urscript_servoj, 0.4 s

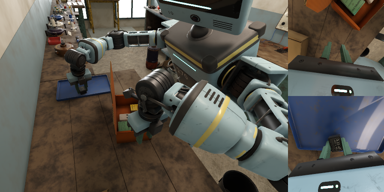R joints 112 35 -83 76 75 -94 119, 619 -268 30, 2 -14 -99, -98 -19 0, 33. L joints 131 53 -88 113 101 -93 -19, 472 232 163, 2 -7 -100, -99 -17 -1, 30. Torso joints 352. Base. Camera 622 481 574, -37 -68 -64, -90 42 7
servoj([1.9466, 0.6030, -1.4405, 1.3202, 1.3106, -1.6451, 2.0851]) # right
rq_move(178) # right
servoj([2.2949, 0.9210, -1.5296, 1.9755, 1.7642, -1.6271, -0.3334]) # left
rq_move(186) # left
set_torso([0.352])
set_base([0.000, 0.000, 0.0000])

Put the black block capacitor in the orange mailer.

servoj([1.9835, 0.7652, -1.4125, 1.8052, 1.3839, -1.7445, 2.1636]) # right
rq_move(183) # right
servoj([2.2928, 0.9215, -1.5308, 1.9758, 1.7627, -1.6253, -0.3341]) # left
set_torso([0.353])
